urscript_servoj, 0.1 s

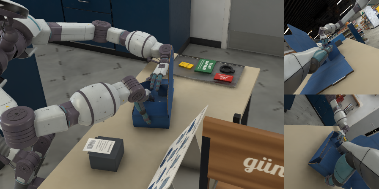R joints 128 43 -93 92 110 -51 -58, 830 -85 62, 31 3 -95, -6 100 1, 59, tips 21 16 153, 29 96 155, 6 96 154. L joints 101 50 -71 73 146 -67 -88, 813 208 -24, 2 -55 -83, -2 83 -55, 35, tips 73 -128 92, 37 -178 118, 6 -190 126. Torso joints 278. Base. Camera 1120 -1366 1084, -20 80 -57, 98 21 -4
servoj([2.2286, 0.7541, -1.6241, 1.6029, 1.9277, -0.8841, -1.0155]) # right
rq_move(128) # right
set_thumb([0.021, 0.016, 0.153]) # right
set_index([0.029, 0.096, 0.155]) # right
set_middle([0.006, 0.096, 0.154]) # right
servoj([1.7546, 0.8641, -1.2363, 1.2679, 2.5437, -1.1618, -1.5355]) # left
rq_move(179) # left
set_thumb([0.073, -0.128, 0.092]) # left
set_index([0.037, -0.178, 0.118]) # left
set_middle([0.006, -0.190, 0.126]) # left
set_torso([0.278])
set_base([0.000, 0.000, 0.0000])

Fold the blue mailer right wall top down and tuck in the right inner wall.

servoj([2.1906, 0.7790, -1.6191, 1.6379, 1.8915, -0.8158, -1.0536]) # right
rq_move(162) # right
set_thumb([0.026, 0.038, 0.151]) # right
set_index([0.030, 0.090, 0.155]) # right
servoj([1.7620, 0.8601, -1.2521, 1.2647, 2.5224, -1.1568, -1.5181]) # left
rq_move(211) # left
set_index([0.038, -0.176, 0.122]) # left
set_middle([0.005, -0.183, 0.134]) # left
set_base([0.000, 0.000, 0.0004])
